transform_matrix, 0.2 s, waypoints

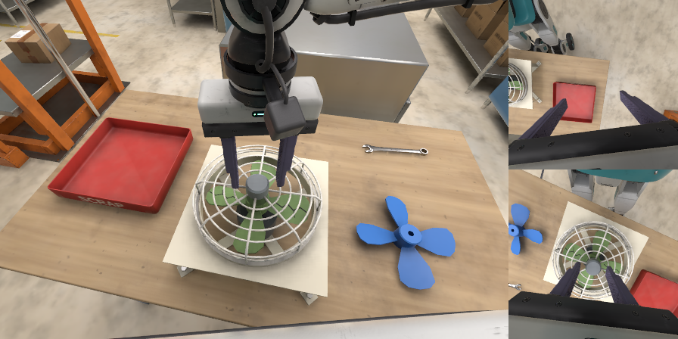R 360 -25 179, 0 0 -100, 2 100 0, 62. L 417 437 352, 0 0 -100, 0 100 0, 128. Base. Head -4 53. Camera 144 -5 491, 60 -4 -80, -7 -100 0
right matrix: -1.000 0.016 -0.001 0.360 0.016 1.000 0.001 -0.025 0.001 0.001 -1.000 0.179; gripper: 0.062
left matrix: -1.000 0.000 0.000 0.417 0.000 1.000 0.000 0.437 0.000 0.000 -1.000 0.352; gripper: 0.128
base: 0.000 0.000 0.000
head: -0.067 0.927

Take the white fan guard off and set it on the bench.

right matrix: -1.000 0.017 -0.001 0.359 0.017 1.000 0.002 -0.025 0.001 0.002 -1.000 0.165
head: -0.066 0.927
